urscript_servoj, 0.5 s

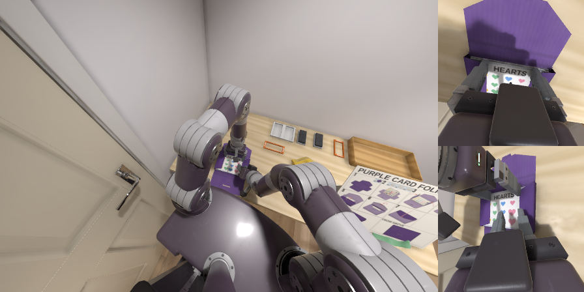R joints -45 10 82 79 -9 -37 35, 344 124 840, 44 57 -69, 43 -81 -39, 30. L joints 2 28 49 89 -2 13 18, 398 201 804, 1 1 -100, 29 -96 0, 94. Torso joints 718. Base. Camera -2 40 1580, 45 30 -84, 56 -83 0
servoj([-0.7860, 0.1787, 1.4295, 1.3771, -0.1489, -0.6537, 0.6059]) # right
rq_move(175) # right
servoj([0.0299, 0.4970, 0.8492, 1.5579, -0.0384, 0.2262, 0.3057]) # left
rq_move(0) # left
set_torso([0.718])
set_base([0.000, 0.000, 0.0000])

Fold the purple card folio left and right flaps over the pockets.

servoj([-0.6675, 0.1111, 1.4173, 1.4820, -0.6596, -0.6606, 0.3984]) # right
servoj([0.0453, 0.5549, 0.8118, 1.4892, -0.0277, 0.2738, 0.2795]) # left
set_base([0.000, 0.000, 0.0001])
